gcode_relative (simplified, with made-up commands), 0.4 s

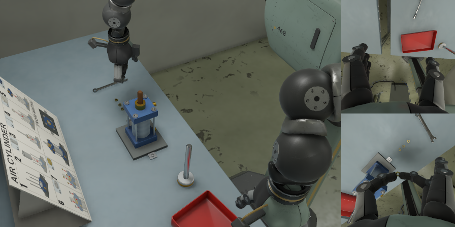R 521 -287 174, -5 -6 -100, -60 -80 8, 4, tips 0 -12 129, 23 85 142, 0 10 131, -23 86 142. L 536 400 341, 0 0 -100, 0 -100 0, 126, tips 0 76 145, 23 -74 147, 0 -74 147, -23 -74 147. Base. Camera 866 606 996, -35 -60 -72, -88 47 4

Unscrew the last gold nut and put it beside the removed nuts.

T1 G91 G1 X-1.0 Y-3.8 Z-48.1 A-0.8 B1.3 C-16.3 S0.0
